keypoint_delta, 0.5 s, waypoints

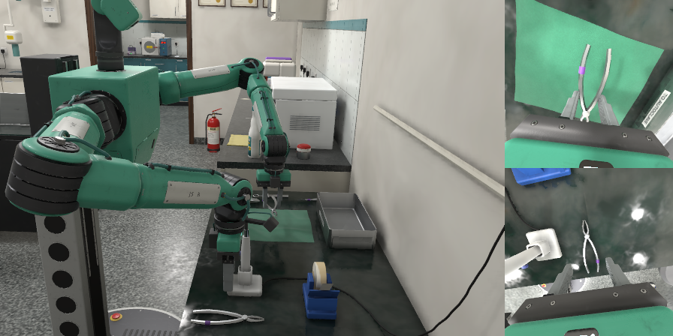R -39 541 823, 0 100 0, -2 0 -100, 65. L 82 581 1324, -1 100 0, 99 1 10, 37. Base. Camera 1421, 1 32 95, 100 -3 0

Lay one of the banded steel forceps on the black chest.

R500501500 L508542522465500494538501507 B500500500
